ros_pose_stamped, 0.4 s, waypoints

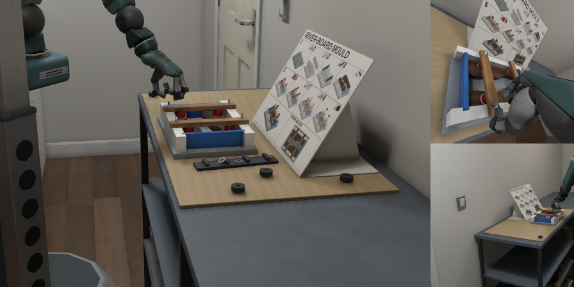R 85 -508 964, 0 0 -100, 2 -100 0, 14, tips 17 26 107, 17 67 108, 6 44 74. Base. Camera -1198 -1437 1405, 80 49 -34, 52 -85 2
pose: {position: {x: 0.0853, y: -0.5079, z: 0.9638}, orientation: {x: 1.000, y: 0.009, z: 0.001, w: 0.001}}
gripper: {position: 0.0140}
thumb: {thumb_x: 0.0173, thumb_y: 0.0262, thumb_z: 0.1067}
index: {index_x: 0.0172, index_y: 0.0668, index_z: 0.1082}
middle: {middle_x: 0.0063, middle_y: 0.0437, middle_z: 0.0737}
base: {forward: 0.0000, left: 0.0000, turn_left: 0.000}

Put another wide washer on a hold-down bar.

pose: {position: {x: 0.0853, y: -0.5078, z: 0.9791}, orientation: {x: 1.000, y: 0.009, z: 0.002, w: 0.000}}
gripper: {position: 0.0145}
thumb: {thumb_x: 0.0174, thumb_y: 0.0263, thumb_z: 0.1066}
index: {index_x: 0.0172, index_y: 0.0667, index_z: 0.1081}
middle: {middle_x: 0.0063, middle_y: 0.0438, middle_z: 0.0739}
base: {forward: -0.0001, left: 0.0000, turn_left: 0.000}
